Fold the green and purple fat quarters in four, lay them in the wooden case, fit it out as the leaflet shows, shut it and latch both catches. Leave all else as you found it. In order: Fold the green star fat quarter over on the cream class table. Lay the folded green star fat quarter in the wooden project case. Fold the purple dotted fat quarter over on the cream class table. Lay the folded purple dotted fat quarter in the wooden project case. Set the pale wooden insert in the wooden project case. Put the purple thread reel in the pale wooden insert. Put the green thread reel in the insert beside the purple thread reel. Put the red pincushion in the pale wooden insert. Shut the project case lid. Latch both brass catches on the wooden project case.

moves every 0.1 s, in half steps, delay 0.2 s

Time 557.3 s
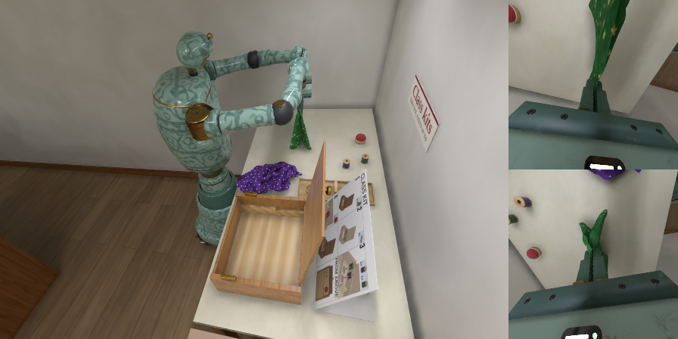C545 R531676521505600499401505513003e506632453 L536677556505600500401505514003e479638601

R449436483499484496500 L431434483499484496500
R436450478499484496500 L416448479500484498500
R424460476500486498500 L406458475500484498500
R416466473500486498500 L397464472500484498500
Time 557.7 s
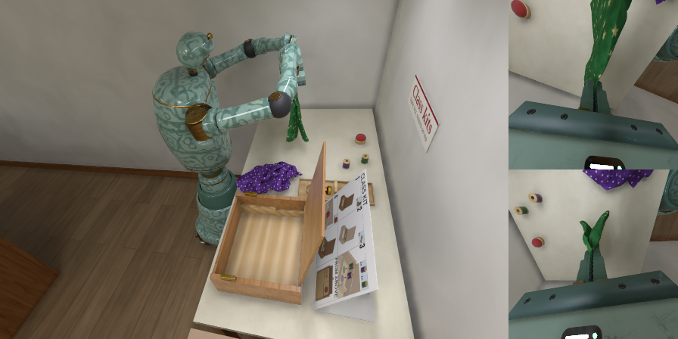C545 R522663518509600500400509502003e504623448 L523663552509600500400509502003e475626607

R411468472498486498500 L393466472500486500500
R413468472498486498500 L395468472500486500500
R414468474500484498500 L395468472500486500500e476446503
R416470473500486498500 L395468472502486500500e475442495
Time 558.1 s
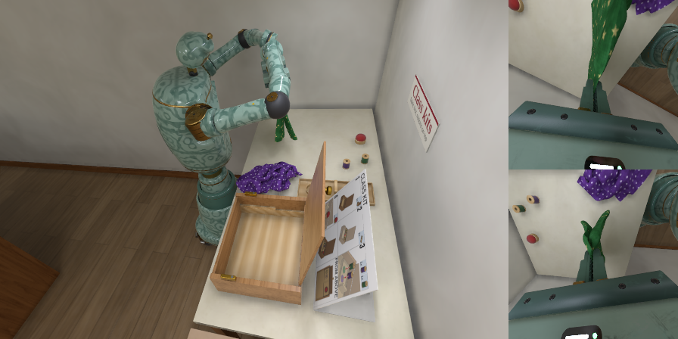C545 R504655512511599501401511492003e502619441 L502655546511599501401511492003e469614612

R414470474500486498500 L395466470502486500500e474438489
R413470472500486500500 L393468470500484500500
R413468472500486500500 L393468470500484498500
R418472475498486498500 L401470473500486498500
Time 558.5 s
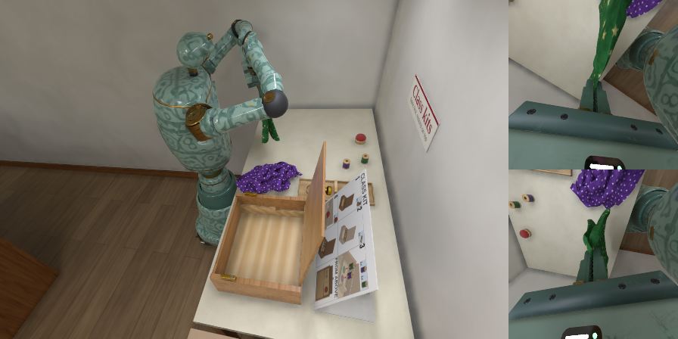C545 R489650507513599503402513483003e500616439 L483650541513599503402513483003e465605611

R447482485 L437480484500492500500
L475494495
R500500500500498502500
hold
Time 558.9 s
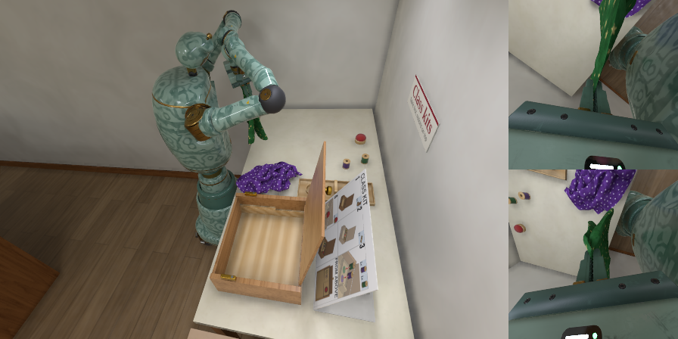C545 R475645503514599503404515475003e499612440 L467645537514599503404514476003e459592607

hold
hold
L498498500
hold
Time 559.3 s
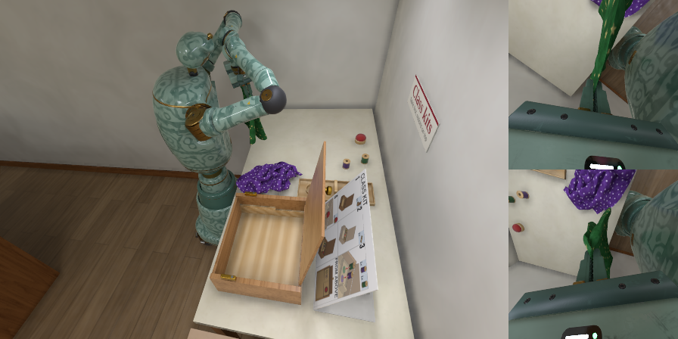C545 R475645503514599504404514475003e499613440 L467645537513599503404514476003e459593607

B500499499
B498497497
B496493495
B494488492
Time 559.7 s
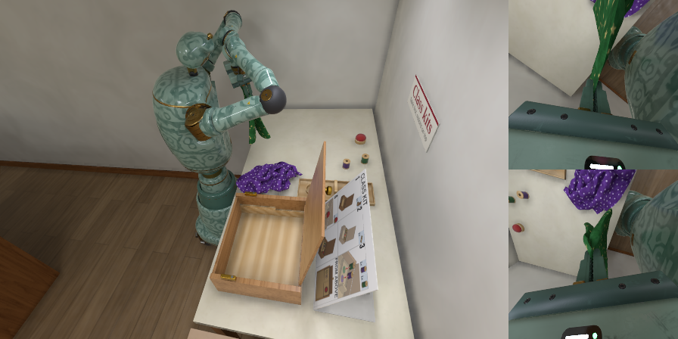C545 R475645503514599503404514475003e499613439 L467645536513599503404514476003e459592607

B491483489
B489479487
B487475484
B485472481
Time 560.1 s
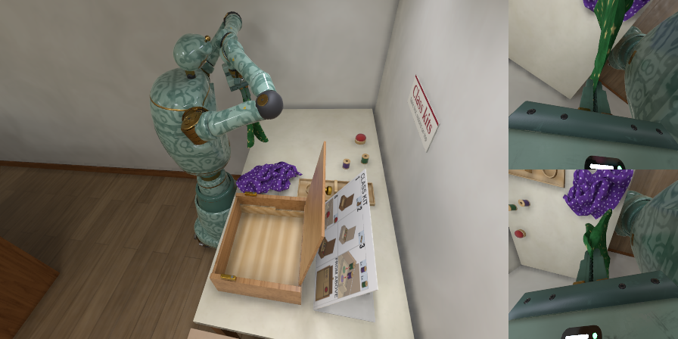C545 R473645493514599503403514478003e494613429 L465645527513599503403514479003e459593597

B483469479
B480464477
B479461475
B478460473
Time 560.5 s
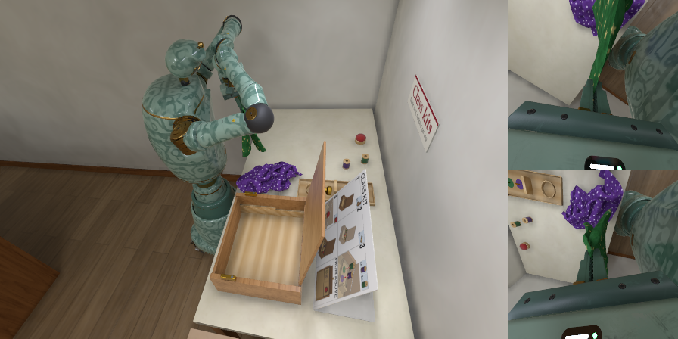C545 R467645475514599502402514484003e484613409 L461645509513599502402514485003e460592579

B477458471
B476456471
B475455471
B474455470
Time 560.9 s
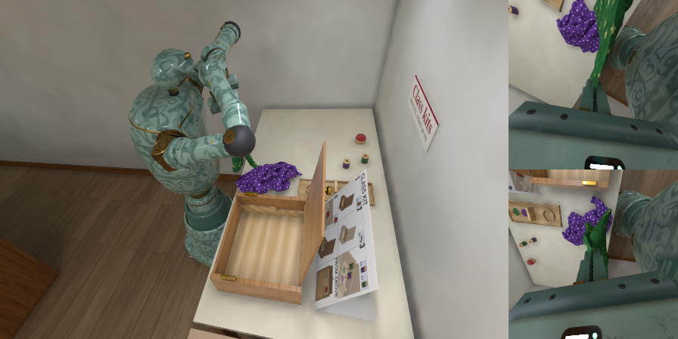C545 R457645450514599501401514492003e469613383 L454645484514599501401514493003e459592555

B474454469
B475454469
B475454469
B475456470
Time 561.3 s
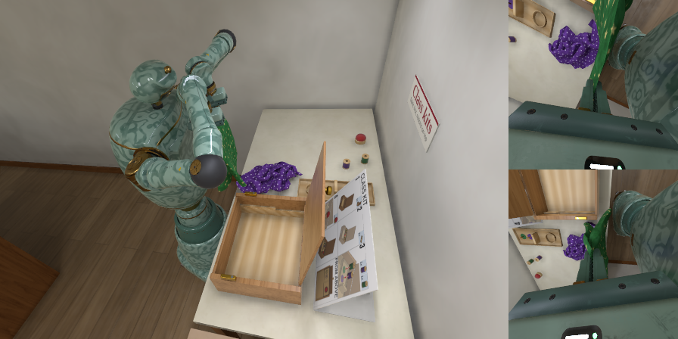C545 R443645424514599500401514501003e450613356 L444645459514599500401514501003e455592528

B476457472
B477458473
B478460474
B480464475
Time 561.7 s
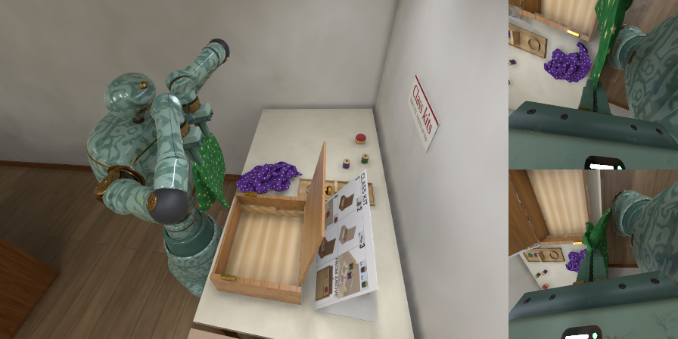C545 R428645401514599499401514509003e429613333 L432645435514599498401514510003e449592504

B482466477
B484469480
B485472482
B487476484
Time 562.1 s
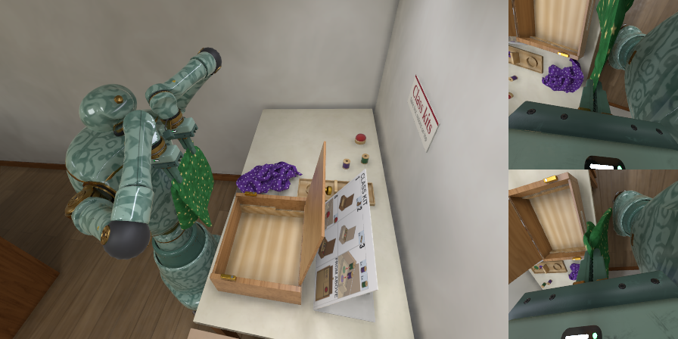C545 R417645385514599498402514515003e416613319 L423645419514599498402514516003e444592489

B489481487
B492485490
B494489493
B497493495
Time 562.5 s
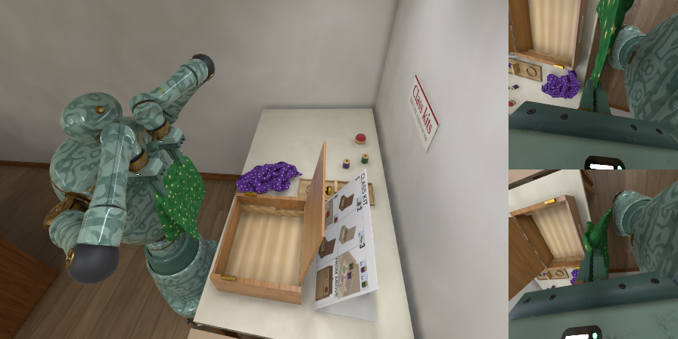C545 R407645373514599497403514520003e401613306 L415645407514599497403514520003e439592474

hold
hold
hold
hold
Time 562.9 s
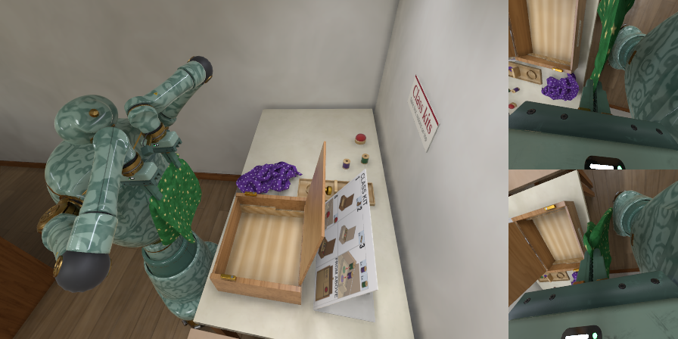C545 R406645371514599497403514521003e399613304 L414645405513599497403514521003e438592471

hold
hold
hold
R515534497501500502500 L514534495
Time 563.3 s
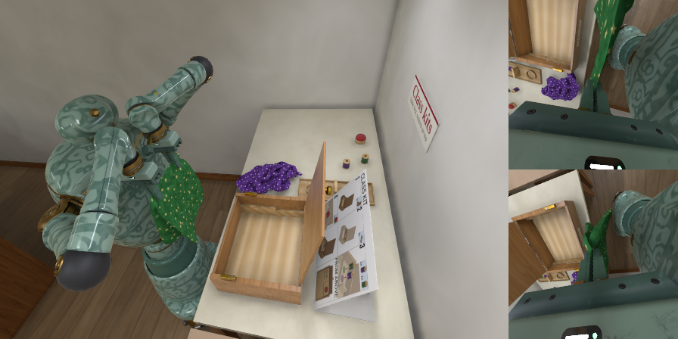C545 R406645371514599497403514521003e399613304 L414645405513599497403514521003e438592471

R529568489 L528568491501500502500
R542584483499500503500 L540584487501500504500
R545578484 L541580486499498503500
R550568487 L547568487
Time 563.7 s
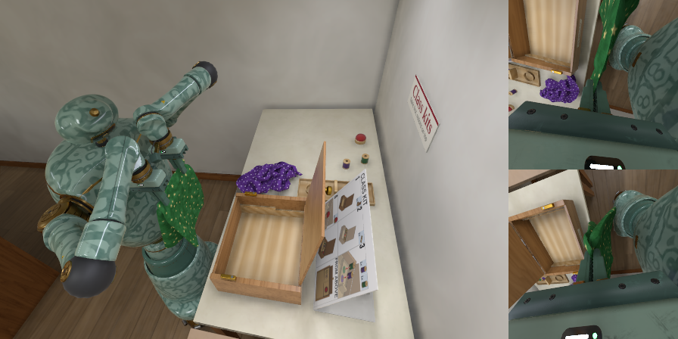C545 R411656369512599497403512520003e400621301 L419656403512599498403512521003e444601470

R557556485501500497500 L556556486499500496500
R572544481500500493500 L572544484498500494500e523558501
R584534481499500491500 L582534482499500491500
R593526479498502490500 L591528481496500488500
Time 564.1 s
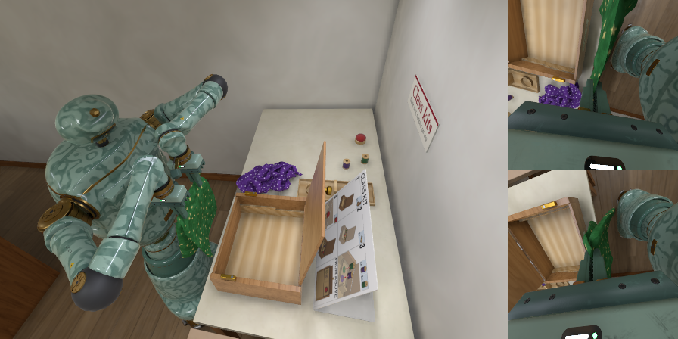C545 R421668367512599497403512520003e400627299 L428668401512599498403513520003e448609469

R596524480498502487500 L596526480495500486500
R596530480497500485500 L596530480497500485500
R596538480497500485500 L596536480497500485500
R593544479497500485500 L591544481497502485500
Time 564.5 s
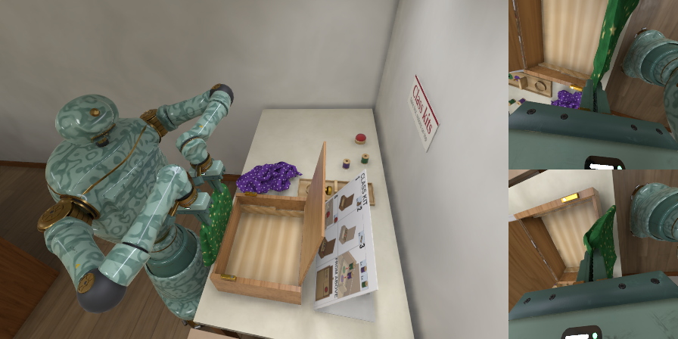C545 R443675362520598496404521520003e401631300 L450675396520598496404521519003e452622469

R587550481497500485500 L588550483496502488500e509564496
R585554482498502487500 L585554482496500488500e507568493
R582558482498502487500 L582558482495500486500
R578560482498500487500 L576560484497500485500
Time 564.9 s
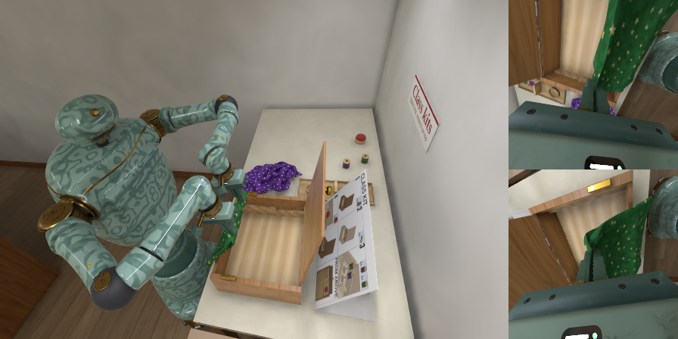C545 R461686358528596494406529519003e404638303 L468686392528596494406528520003e454634468

R572562484498500487500 L573562486498500487500
R567566485496500488500 L567564488496500488500
R561568487498500490500 L561566487496500488500
R555568488498500490500 L557566487498500490500
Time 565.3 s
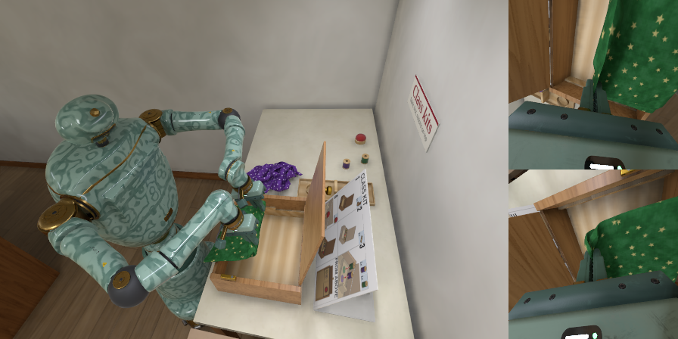C545 R475697355535594493408535519003e406645306 L482698390535594494408535519003e454644465

R550566487499502491500 L551564489497502492500
R544564489500500493500 L543562492497500492500
R538558491498500494500 L537558494498500494500
R531556493 L531556493
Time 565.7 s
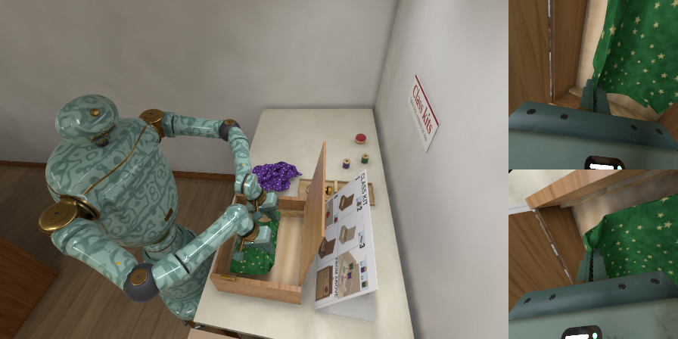C545 R487714353540591492410541518003e409656313 L494714387540591492411541519003e452656460

R527556493 L528554495
R525554495 L525552495
R524554496 L525552495
R523552494 L525552495
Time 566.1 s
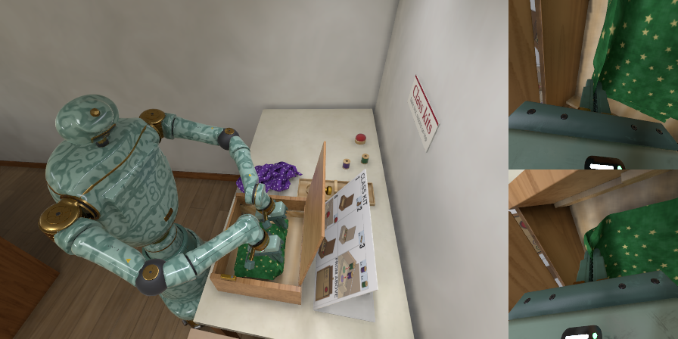C545 R494726351541591491411542518003e410663319 L501726386541591492411541519003e450662455

R523548494 L521548495
R514530495 L513528498
R504510499 L506510501
hold
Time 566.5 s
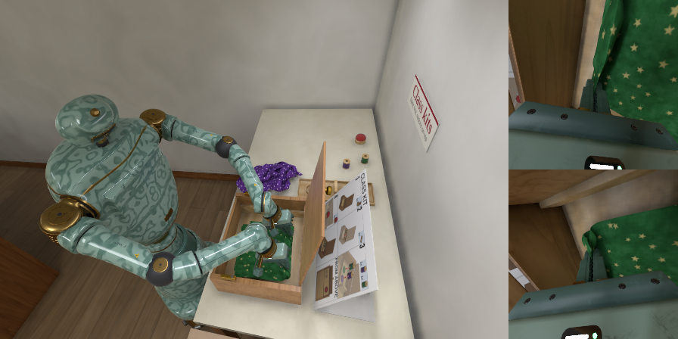C545 R498735351541591491411542518003e411667326 L505735385541591492411541519003e447666450

hold
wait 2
R499500498
R499500498500500500523 L500500500500500500523
hold
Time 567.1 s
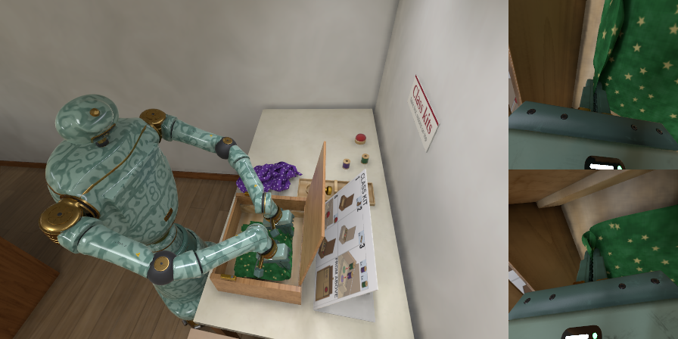C545 R498735351541591491411542518003e411668327 L505735385541591491411542519003e447667450

hold
hold
R498494501 L497494499
R488468504 L485470503
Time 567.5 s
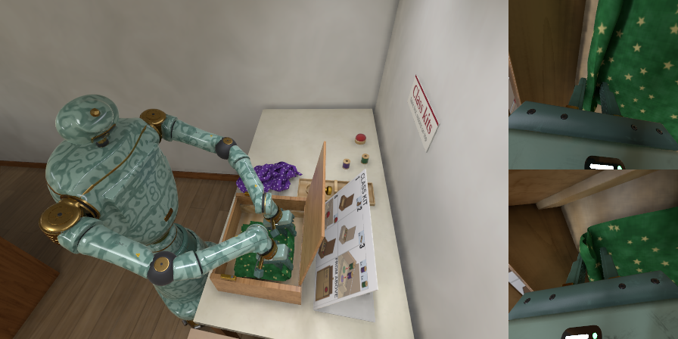C545 R498736350541591491411542518026e411668326 L505736385541591491411542519026e447667450

R473438507 L473440507
R461422507501500502500 L462422509501500502500e520460540
R454418508501500504508 L455418512501500504508e521454537
R450418508503500508500 L450420515501500509500
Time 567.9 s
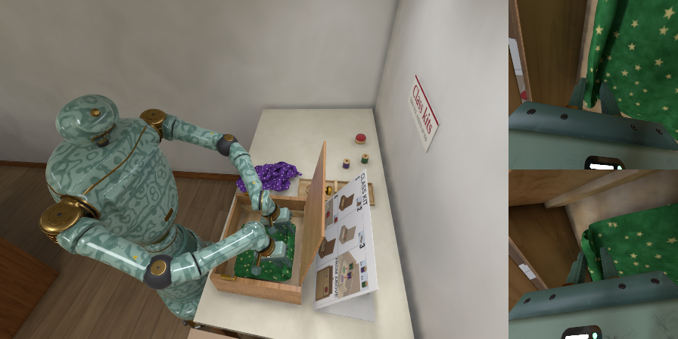C545 R494727351542591491411543518026e410663319 L501727386541591491411542519026e450662456

R444418507502500510508 L447418518502500510514
R439418506502500513500 L442420518505500514500
R435420501501498516507 L438422519504500517507
R435428491503494518500 L431430513505502518500
